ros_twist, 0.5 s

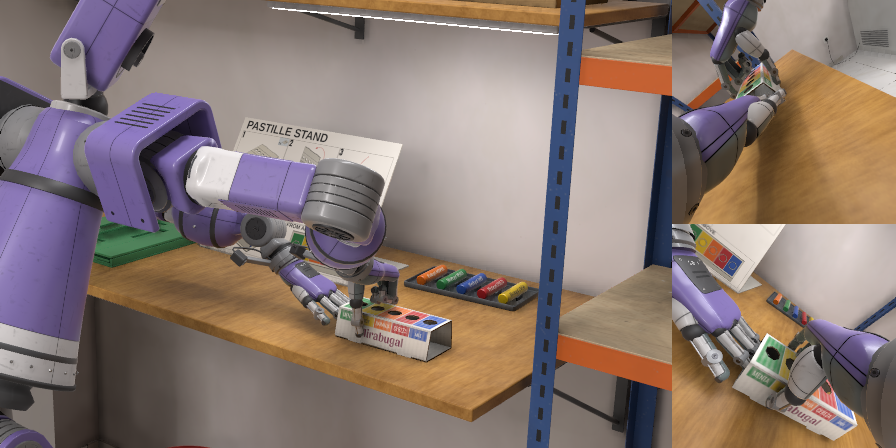R 425 -331 891, 19 0 -98, 98 1 19, 51, tips 14 1 124, 15 90 125, 6 45 63, -10 44 55. L 420 -212 826, 0 -18 -98, -1 98 -18, 30, tips 55 -104 74, 27 -144 97, 5 -154 101, -18 -145 97. Base. Camera -1080 -1342 1561, 78 57 -27, 59 -80 2

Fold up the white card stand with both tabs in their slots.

right_twist: {linear: {x: 0.006, y: 0.000, z: 0.009}, angular: {x: 0.01, y: 0.12, z: 0.00}}
right_gripper: {position: 0.030}
right_thumb: {thumb_x: -0.001, thumb_y: -0.018, thumb_z: 0.000}
right_index: {index_x: -0.001, index_y: 0.014, index_z: 0.000}
right_middle: {middle_x: 0.000, middle_y: 0.000, middle_z: 0.000}
right_ring: {ring_x: 0.000, ring_y: 0.000, ring_z: 0.000}
left_twist: {linear: {x: 0.000, y: 0.000, z: 0.000}, angular: {x: 0.00, y: 0.00, z: 0.00}}
left_gripper: {position: 0.015}
left_thumb: {thumb_x: 0.000, thumb_y: 0.000, thumb_z: 0.000}
left_index: {index_x: 0.000, index_y: 0.000, index_z: 0.000}
left_middle: {middle_x: 0.001, middle_y: 0.000, middle_z: -0.001}
left_ring: {ring_x: 0.000, ring_y: 0.000, ring_z: 0.000}
cmd_vel: {linear: {x: 0.000, y: 0.000}, angular: {z: 0.000}}
